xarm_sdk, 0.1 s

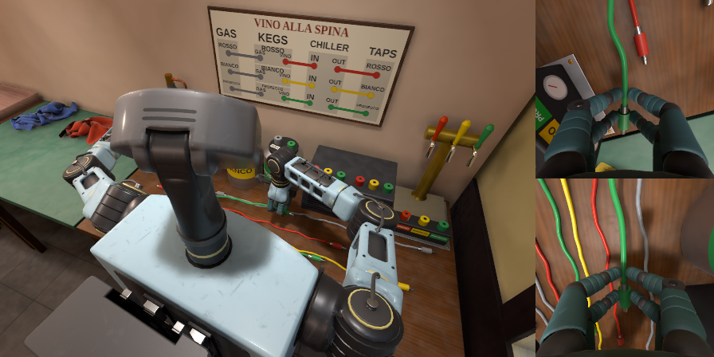R 453 67 64, 0 0 -100, 100 0 0, 4, tips 19 -11 128, 19 9 127, -19 13 129, -19 -13 129. L 421 620 64, -1 0 -100, -97 23 1, 4, tips 19 10 130, 19 -9 130, -19 -15 131, -19 12 131. Base. Camera -99 -177 806, 63 33 -70, 46 -89 -1
right.set_servo_cartesian([452.7, 66.9, 64.3, 180.0, 0.1, 90.2])
right.set_gripper_position(28)
right.move_thumb(18.6, -11.2, 128.0)
right.move_index(18.6, 8.7, 127.4)
right.move_middle(-18.6, 13.2, 129.1)
right.move_ring(-18.6, -13.1, 129.1)
left.set_servo_cartesian([421.0, 620.2, 64.0, 179.6, -0.1, -103.6])
left.set_gripper_position(27)
left.move_thumb(18.7, 10.3, 130.2)
left.move_index(18.6, -9.5, 130.3)
left.move_middle(-18.6, -14.5, 131.0)
left.move_ring(-18.6, 12.3, 131.1)
base.move(0.0, 0.0, 0.0)

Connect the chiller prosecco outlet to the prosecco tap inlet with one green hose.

right.set_servo_cartesian([452.1, 66.8, 64.7, 180.0, 0.1, 90.1])
right.set_gripper_position(0)
right.move_thumb(18.6, 6.4, 118.8)
right.move_index(18.6, -17.4, 110.7)
right.move_middle(-18.6, -18.1, 110.4)
right.move_ring(-18.6, 18.1, 110.4)
left.set_servo_cartesian([419.6, 619.4, 64.9, 179.6, -0.1, -103.6])
left.set_gripper_position(0)
left.move_thumb(18.7, -2.3, 124.6)
left.move_index(18.6, 10.5, 119.3)
left.move_middle(-18.6, 8.5, 119.9)
left.move_ring(-18.6, -10.7, 119.1)
base.move(-0.2, -0.3, 0.0)
